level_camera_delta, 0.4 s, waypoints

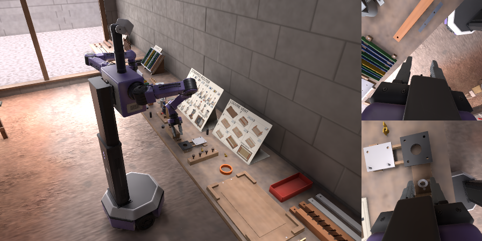R -28 1074 1551, 23 87 -44, -89 0 -46, 41. L -434 880 2167, 0 100 0, -49 0 -87, 48. Base. Camera 1131, 0 52 85, 100 1 0

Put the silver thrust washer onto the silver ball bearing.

R500533500498500500500 L500500500 B500500500
